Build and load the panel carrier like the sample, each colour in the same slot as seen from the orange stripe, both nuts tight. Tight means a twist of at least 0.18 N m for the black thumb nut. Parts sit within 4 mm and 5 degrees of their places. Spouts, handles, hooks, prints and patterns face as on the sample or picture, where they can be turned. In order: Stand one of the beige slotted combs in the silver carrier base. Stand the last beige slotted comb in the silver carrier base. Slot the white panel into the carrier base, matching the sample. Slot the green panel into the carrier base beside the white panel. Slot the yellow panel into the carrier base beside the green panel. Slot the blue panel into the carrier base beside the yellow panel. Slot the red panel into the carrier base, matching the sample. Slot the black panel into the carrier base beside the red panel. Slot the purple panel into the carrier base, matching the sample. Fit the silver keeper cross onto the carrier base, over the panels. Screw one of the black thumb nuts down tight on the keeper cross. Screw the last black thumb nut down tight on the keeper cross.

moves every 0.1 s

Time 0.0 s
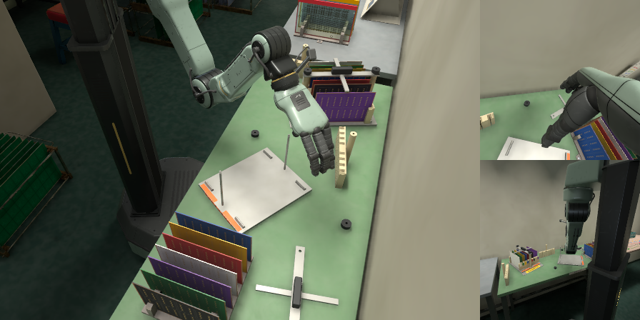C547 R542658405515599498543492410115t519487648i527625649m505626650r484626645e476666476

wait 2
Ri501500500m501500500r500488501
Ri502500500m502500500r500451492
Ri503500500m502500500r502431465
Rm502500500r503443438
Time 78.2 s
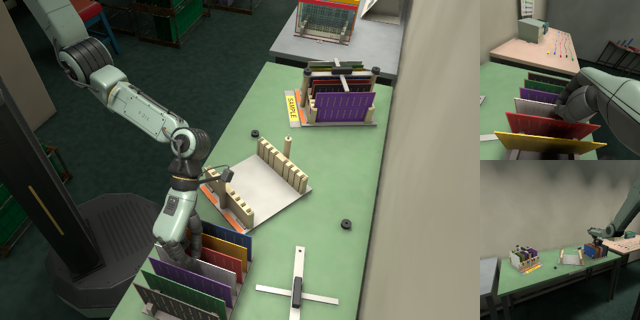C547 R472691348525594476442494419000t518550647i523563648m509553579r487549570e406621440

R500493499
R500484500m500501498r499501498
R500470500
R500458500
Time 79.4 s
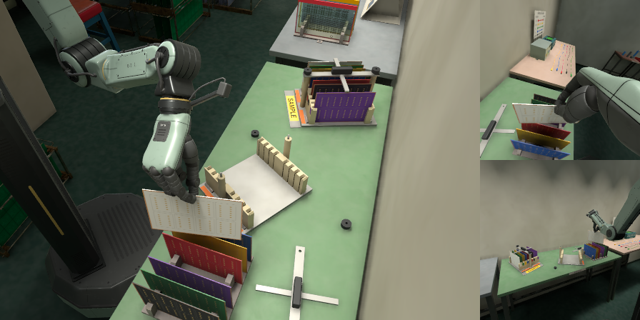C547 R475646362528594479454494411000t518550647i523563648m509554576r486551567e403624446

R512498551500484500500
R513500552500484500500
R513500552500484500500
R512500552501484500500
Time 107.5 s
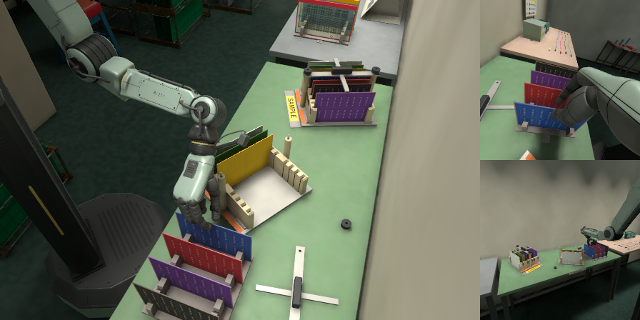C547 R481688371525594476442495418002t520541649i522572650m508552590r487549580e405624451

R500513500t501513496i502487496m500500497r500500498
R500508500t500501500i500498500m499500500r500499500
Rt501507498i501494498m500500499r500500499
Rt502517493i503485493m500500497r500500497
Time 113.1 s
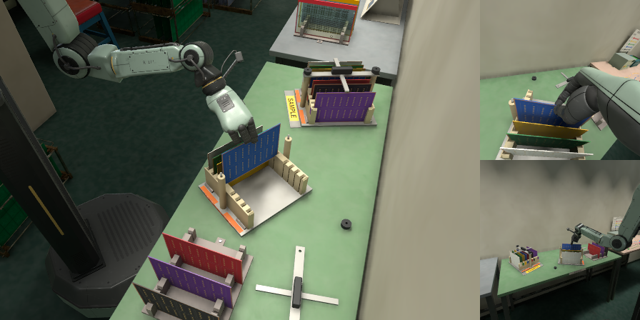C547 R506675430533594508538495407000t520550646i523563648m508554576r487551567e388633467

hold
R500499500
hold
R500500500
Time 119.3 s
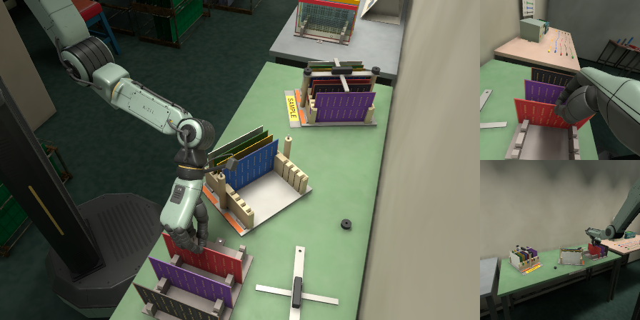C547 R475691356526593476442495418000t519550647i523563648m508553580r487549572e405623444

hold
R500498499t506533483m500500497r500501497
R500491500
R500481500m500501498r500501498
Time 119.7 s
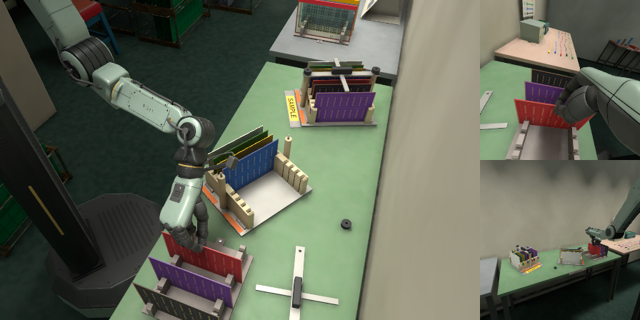C547 R475688356526593476442495419000t519550647i523563648m508553577r487550569e404623444

R500468500
R500456500r500502499
R500448500
R500447501
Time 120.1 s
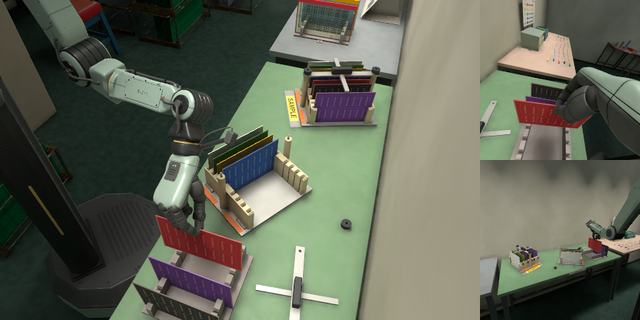C547 R475668356527593476442495418000t519550647i523563648m508554576r487552567e403624445

R502447503
R505450507500499501500
R510466517500493501500
R515484527500486500500
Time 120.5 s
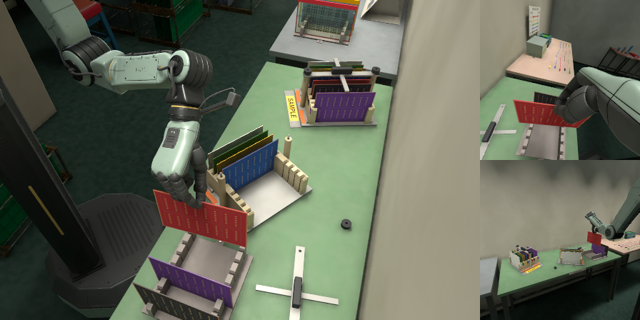C547 R478651361528593478449495414000t519550647i523563648m508554576r487552567e405623446

R520496535500483500500
R523501539500482500500
R524504540500481500500
R524504540500481500500
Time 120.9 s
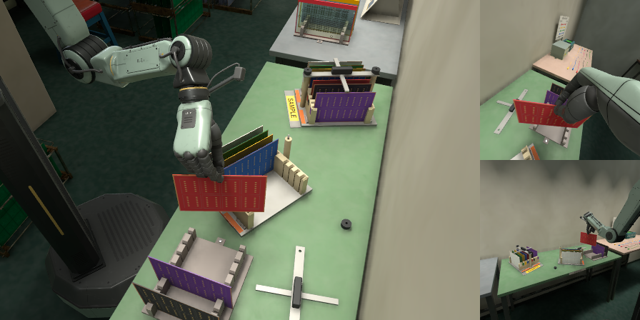C547 R489651379532594486475494403000t519550647i523563648m508554576r487552567e401627453

R524504540501481500500
R523504540501481500500
R524503540500481499500
R524503541500481499500
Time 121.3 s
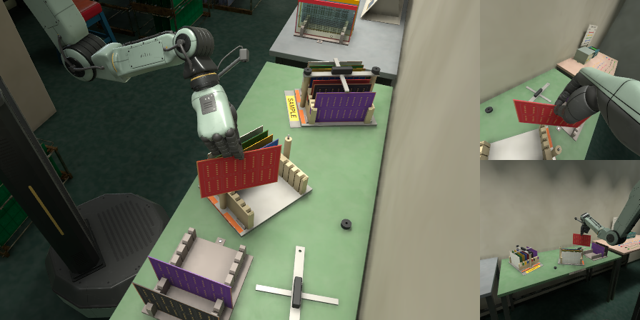C547 R499653397535594496504494400000t519550647i523563648m508554576r487552567e398629458

R524503540501481499500
R523503538501482500500
R519505530501482500500
R514507522501482499500
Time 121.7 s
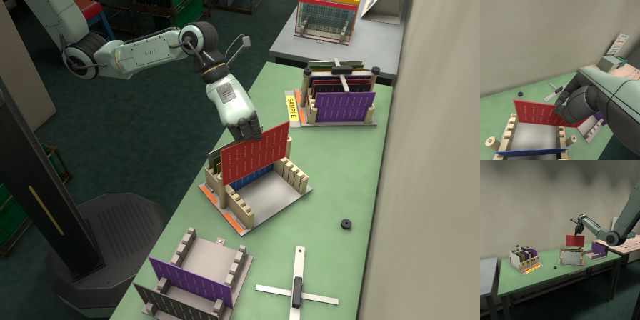C547 R509655413534594506531495405000t519550647i523563648m508554576r487552567e397629461

R512518520501488499500
R511528520
R508527514
R503520505
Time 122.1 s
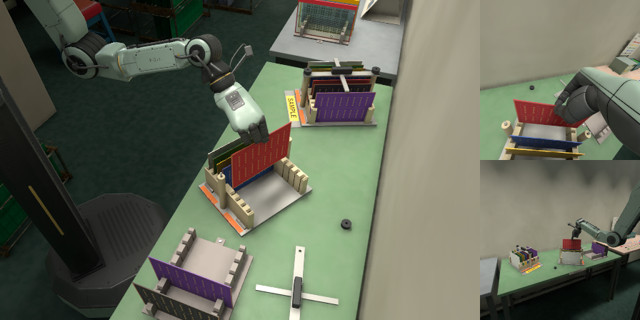C547 R513666420534594509538495408000t519550647i523563648m508554576r487552567e396630463

R500511501
R499503499500500500500t507533483
hold
R500499500
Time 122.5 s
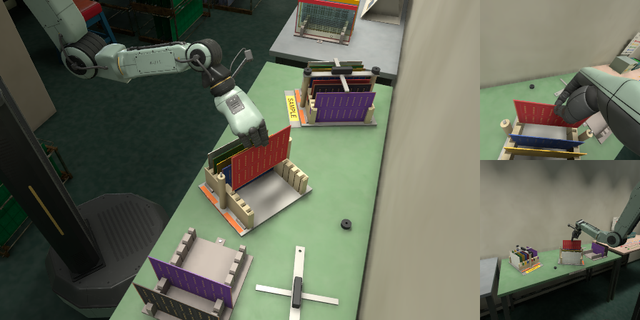C547 R513667420534594509538495408000t519550647i523563648m508554576r487552567e396630463

hold
hold
hold
R500499500
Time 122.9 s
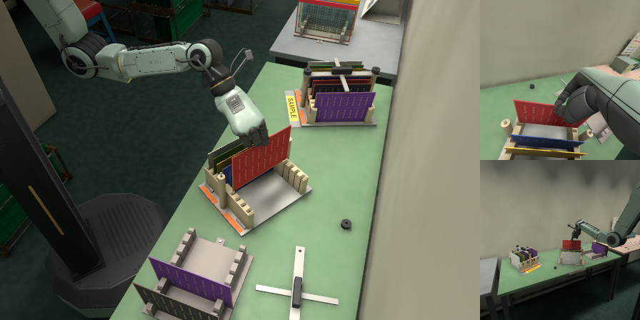C547 R513668420534594509538495408000t519550647i523563648m508554576r487552567e396630463

hold
hold
R500503502500501500500
R500507503500502500500
R500510503
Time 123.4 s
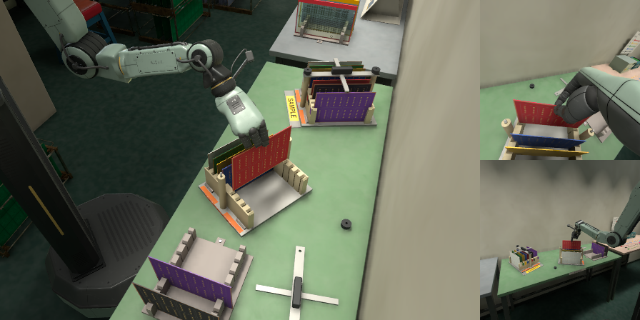C547 R513669421534594509537495407000t519550647i523563648m508554576r487552567e396630464

R500511501
R499510500
R499509500
hold
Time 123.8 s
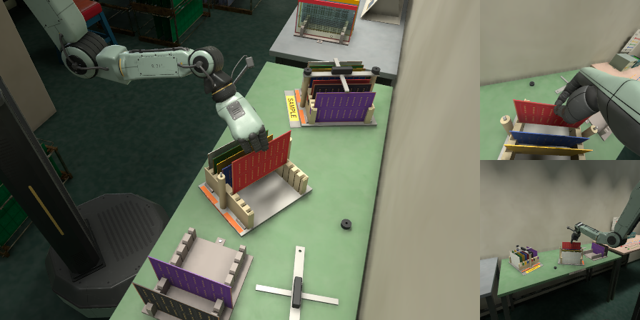C547 R513674421534594509536495407000t519550647i523563648m508554576r487552567e395630464

R500501500
hold
hold
R500505499
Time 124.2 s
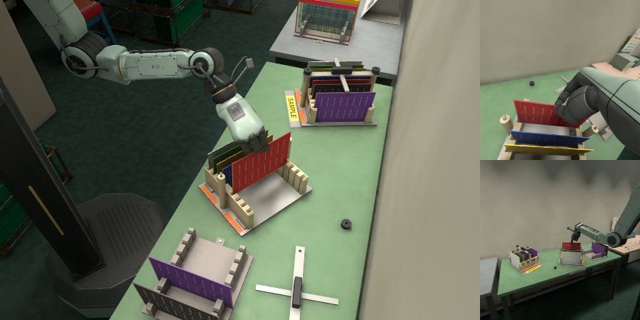C547 R513674421534594508536495407000t519550647i523563648m508554576r487552567e395630464

R499512499
R499519499501500500500t508533483
R499523499
R499522500
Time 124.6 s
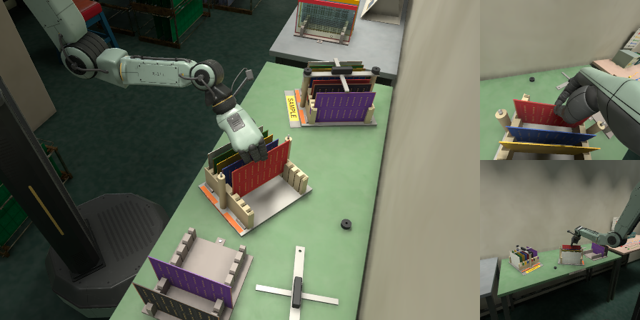C547 R513684421534594509536496407000t519550647i523563648m508554576r487552567e395630464

R500519500t506525488i505477488
R500514500t502509497i501492497
R500509500t500499500i500501500
R499504501
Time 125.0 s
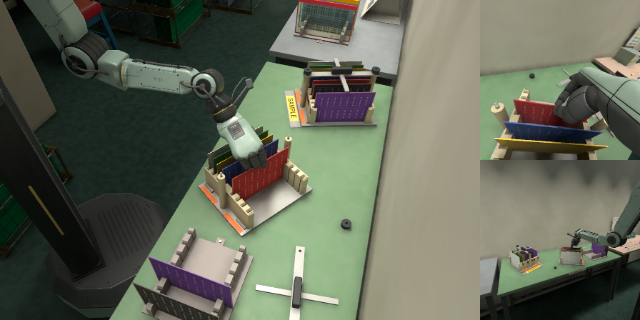C547 R513689421534594509536496407000t519548647i522565648m508554576r487552567e396630464

R500501501
hold
hold
R499498500t501499500i500501500
R499495500
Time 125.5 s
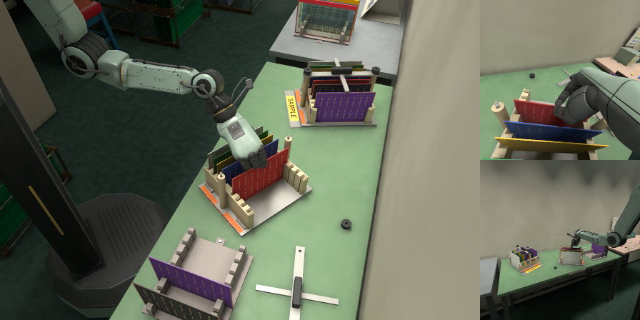C547 R513689421534594509536496407000t519547647i522566648m508554576r487552567e395630464

R500488499t501499499i500501499
R499482498500501500500
R494477490500502500500t500497501i499503501m500501504r500498505
R488476480500504500500t500495502i499507502m500499513r500496512
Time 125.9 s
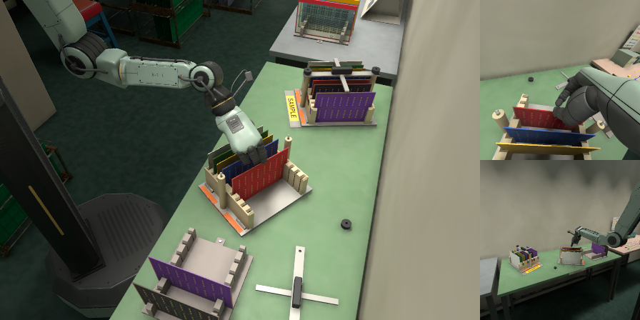C547 R512682419535593509535496406000t520545647i522567648m508554577r487551569e394630463

R483483469500509500500t501502500i500500501m500498511r500497509
R479493460500514500500t500499501i499502501m500499508r500499506
R477498455500515500500t499497501i499502501
R476499454500514499500t499495501
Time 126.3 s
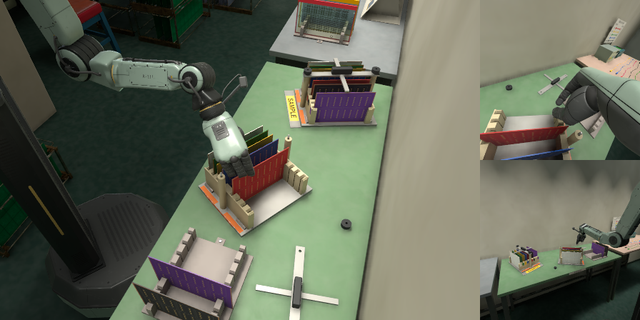C547 R503677402536593503518496402000t520543648i521571650m508552589r487548579e393631461

R475499453499514499500
R474499453499515500500t500499500
R475499453499515500500
R475500453499514500500
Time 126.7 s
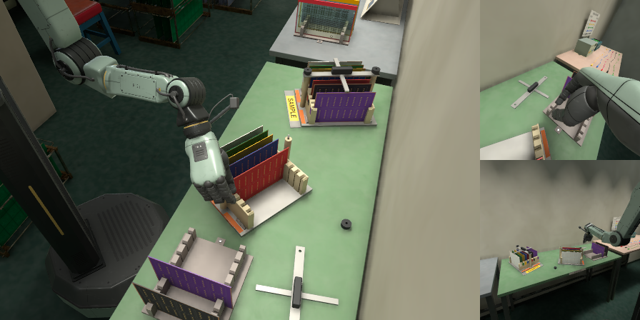C547 R492676381537593494496496400003t519540649i521572650m508552590r487548579e393630456

R475500453500514500500
R475498453500515500500
R475498453499515501500
R476498454499514500500
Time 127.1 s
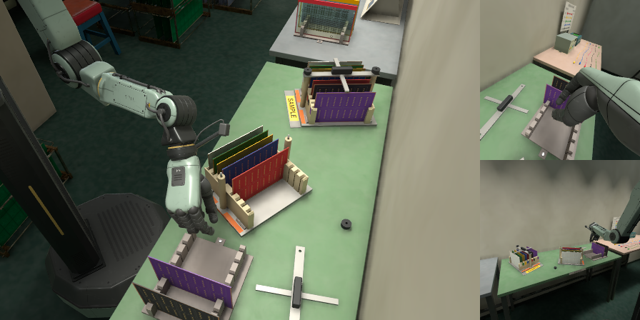C547 R481676359535593487474496404003t519540649i521572650m508552590r487548579e396627448

R476499454499514500500
R476499453499515500500
R476499453500515500500
R477500456500514500500
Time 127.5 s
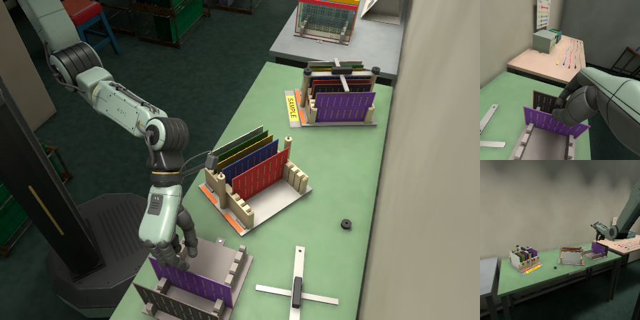C547 R470676338532592479453496412003t519540649i521572650m508552590r487548579e400623438

R481507464499512500500
R486515474499509500500
R492518486
R497517495
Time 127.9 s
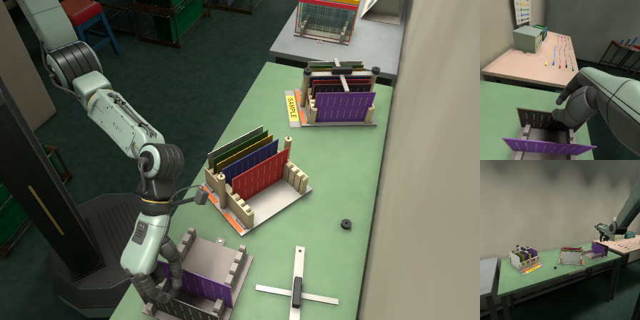C547 R463681325529592475442496419003t519540649i521572650m508552590r487548579e403617429

R499511500
hold
hold
R500507500
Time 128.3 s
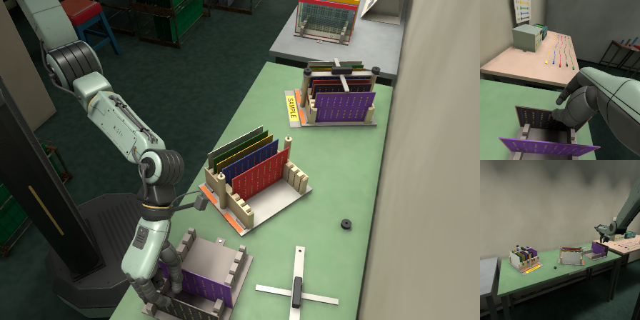C547 R463684325529592475442496419003t519540649i521572650m508552590r487548579e404617429

R500515500t500502500i500498500
R501515500500501500500t501503499i501496499
R500512501t501511497i502488496m500500497r500500498
R500507501t500501500i500499500m499500500r500500501
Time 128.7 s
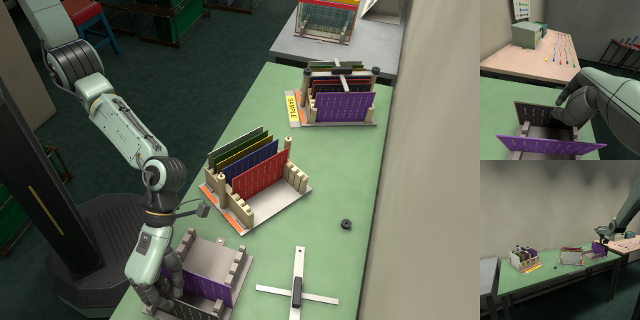C547 R463690325529592475442496419000t520545647i522567649m508552589r487548579e405615427

Rt501506498i501494498m500500499r500500499
Rt501514495i502487495m500500496r500500497
R500500500t503523491i504478490m500500496
Rt504531485i506471484m500500496r500500496
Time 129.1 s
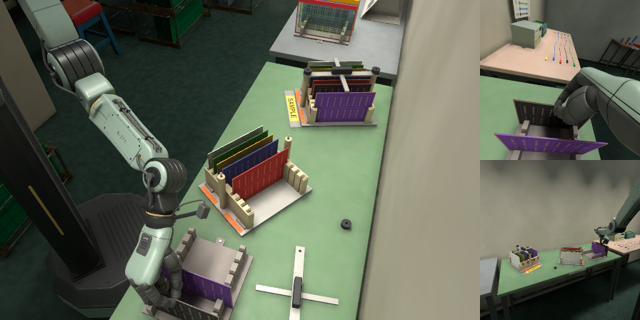C547 R463691325529592475441496419000t520549646i523563648m508553585r487548576e406615427

Rt505531484i506470483m500500496r500500497
Rt504532484i505469482r500500497
Rt505531484m500500496r500501497
Rm500500496r500501497
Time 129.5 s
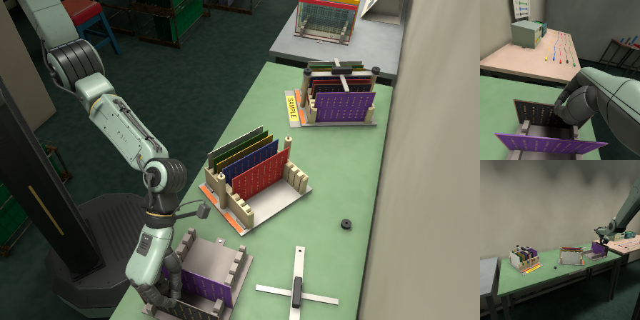C547 R463691325529592475442496419000t520550646i523563648m508553581r487549572e406615427

Rr500501497
Rm500501497r500501497
hold
R499499499
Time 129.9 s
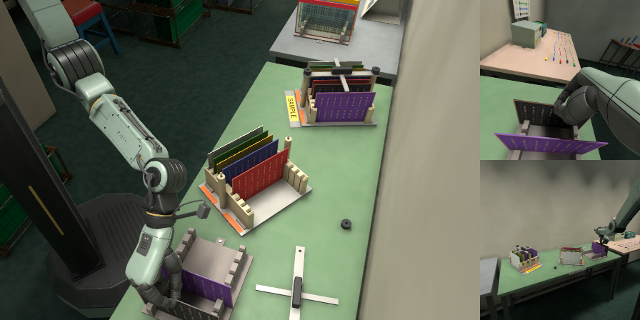C547 R463691325529592475442496419000t520550646i523563648m508554576r487550568e406615427

Rr500502499
hold
hold
R499491499
R500480499
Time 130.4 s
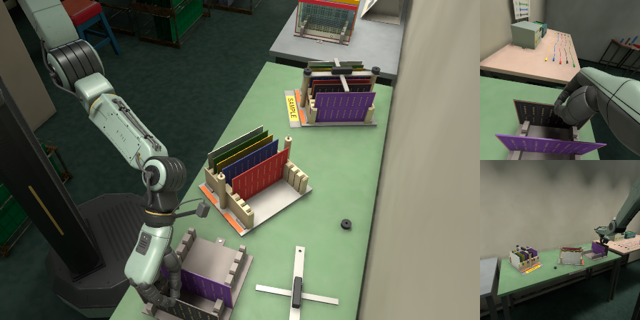C547 R463689325529592475442496419000t520550646i523563648m508554576r487552567e405615427

R500466499
R499456500
R499449501
R500446501
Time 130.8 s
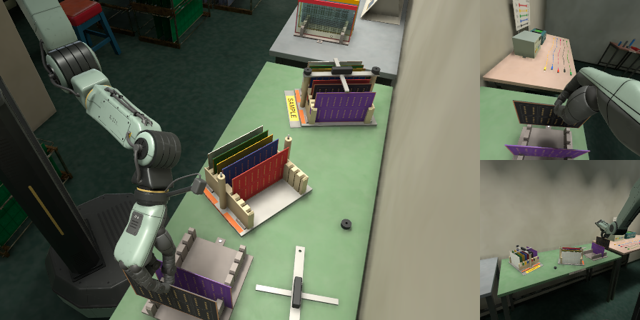C547 R463668324529592474441496419000t520550646i523563648m508554576r487552567e403618430

R503446503
R506451508500499501500
R512468521500493501500
R519486534501488500500
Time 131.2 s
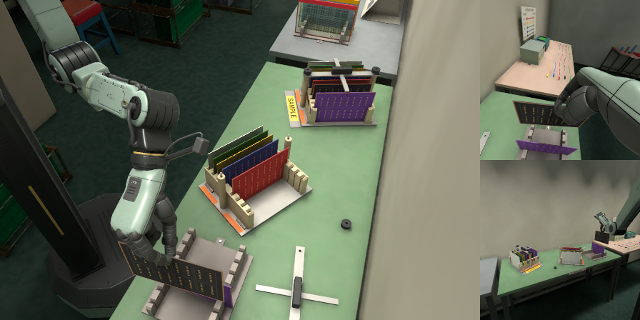C547 R467651331530592476447495415000t520550646i523563648m508554576r487552567e403618431

R524499542501486500500t507531484
R527505545500485500500
R527507546500484500500
R526507545500485500500
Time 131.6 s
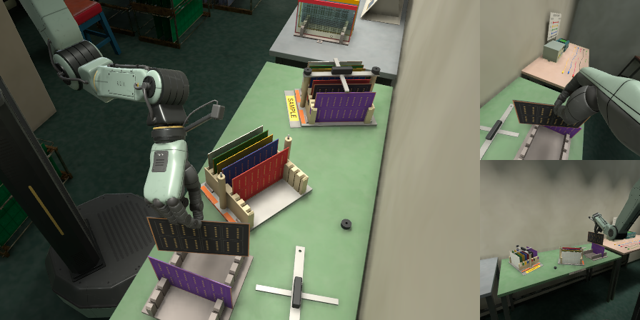C547 R479653351534593484468495405000t520550646i523563648m508554576r487552567e400624442

R526507545500485499500
R527507545501485499500
R526506545501485500500
R527506545500484500500
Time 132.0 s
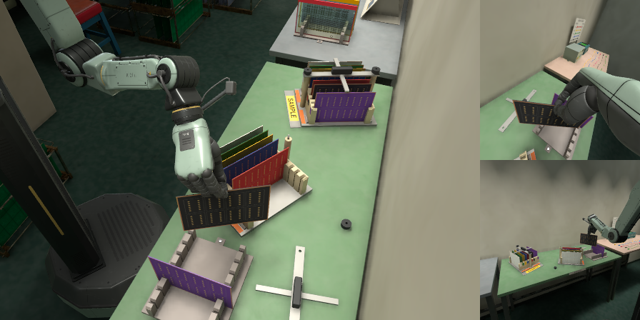C547 R491656372537593492491495401000t520550646i523563648m508554576r487552567e398627450

R527507545500485500500
R527506545501485499500
R526506545501485500500
R526507545501485500500
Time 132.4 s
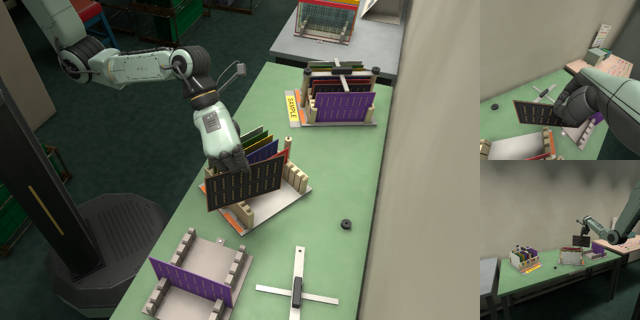C547 R503659393537593501514495401000t520550646i523563648m508554576r487552567e397629456

R527506545501485499500
R526507544501485499500
R523507538500486500500
R518509530500488500500
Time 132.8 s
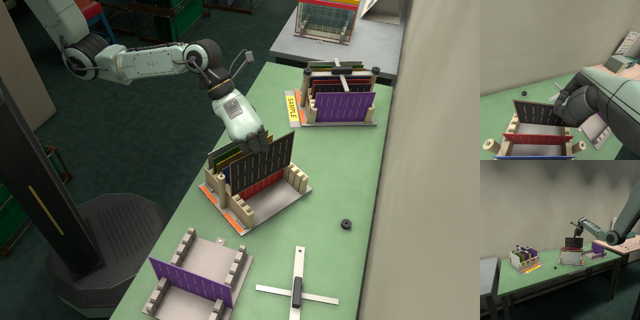C547 R514663411536593509535495406000t520550646i523563648m508554576r487552567e398629460

R512512519501493499500
R505514509
R501510502
R500503500500500500500
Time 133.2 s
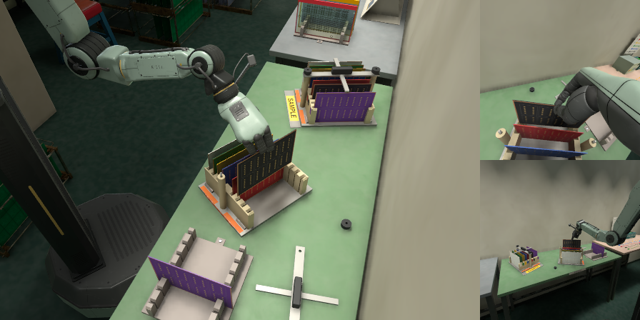C547 R516668415536593511539496408000t520550646i523563648m508554576r487552567e398629461

hold
hold
R500502500500502500500
R500505501500503500500
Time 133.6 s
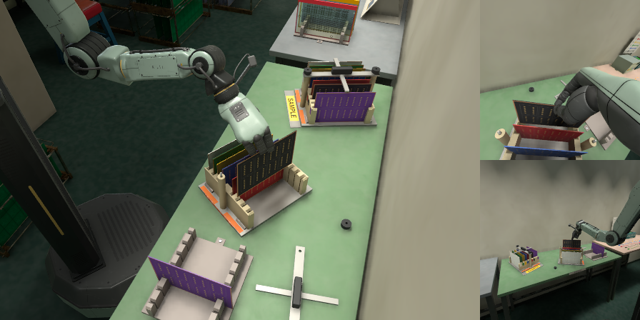C547 R516669415536593510537496407000t520550646i523563648m508554576r487552567e398629461

R501508501500502500500
R501510501
R500510500
R499509500
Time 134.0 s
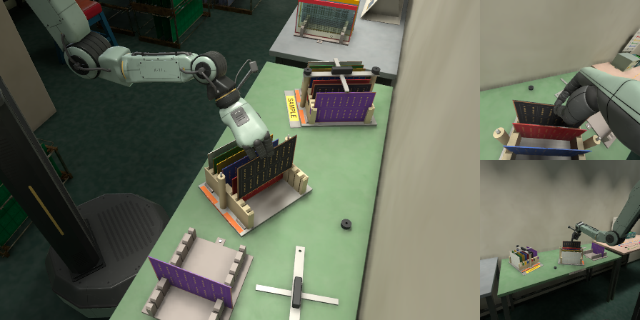C547 R516673415536593510536496407000t520550646i523563648m508554576r487552567e399629461

R499505500
hold
hold
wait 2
R500500501
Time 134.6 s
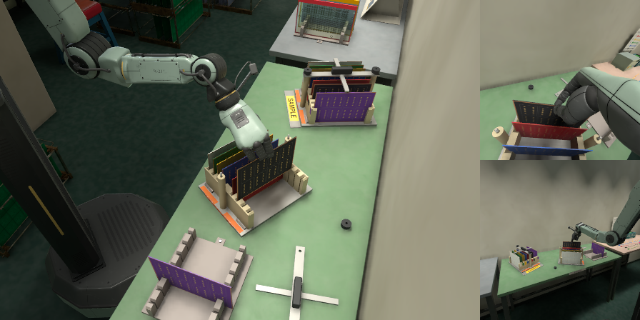C547 R516674415536593510536496407000t520550646i523563648m508554576r487552567e398629461

Rt508531484i506469483
hold
hold
R500505500
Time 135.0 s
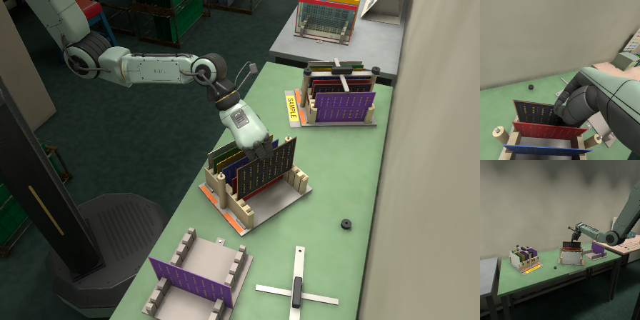C547 R516674416536593510536496407000t520549646i523563648m508554576r487552567e398629462

R499512500
R499519500
R500523500500500499500
R500522500
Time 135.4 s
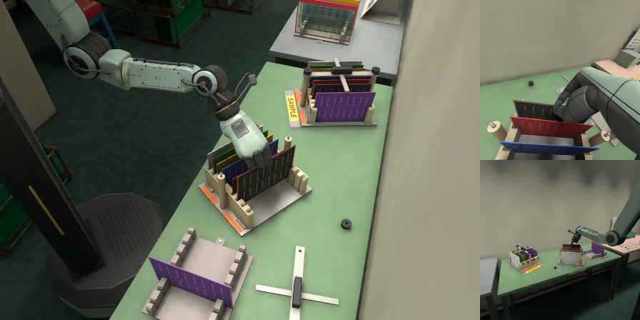C547 R516684416537592510536496407000t520549646i523563648m508554576r487552567e398629462

R499519500t506524489i505476488
R499514500t502509497i501492497
R500509501t500499500i500501500
R500504501
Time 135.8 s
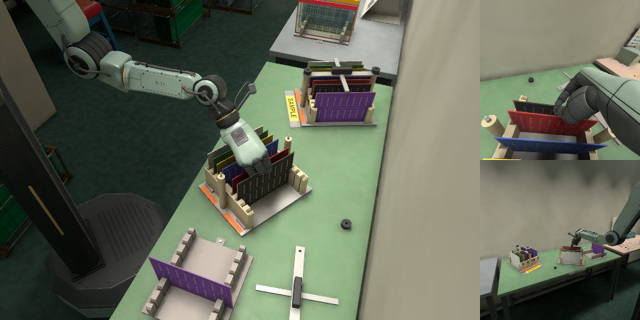C547 R516689416537592510536496407000t519547647i522565649m508554576r487552567e398629461

hold
hold
hold
R500498500t501499499i500501499
R500495499
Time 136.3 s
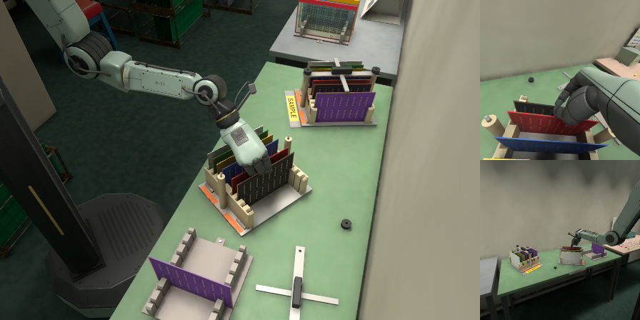C547 R516689416537592510536495407000t520546646i522566648m508554576r487552567e398629462

R499489499
R498484498500501500500t500494502i499507502m500499514r500496512
R492483489500505500500t500499501i499502501m500499512
R485486478500509500500t500495503i499505502m500500510r500498509
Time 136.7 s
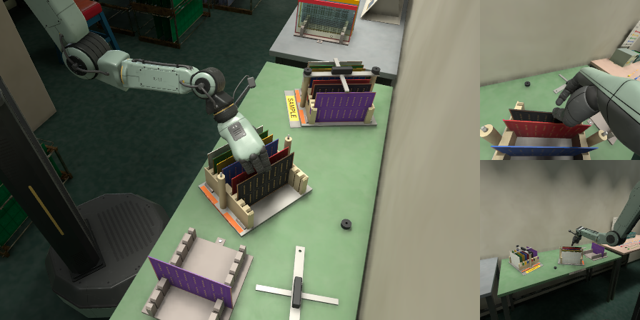C547 R514682412538592508531495405000t520543647i522570649m508552588r487548578e397629461

R478492466500513500500t500500501i499500500m500500502
R473497458500516501500t500497501i500502501m500500501
R471499455500517501500
R471499455499517500500
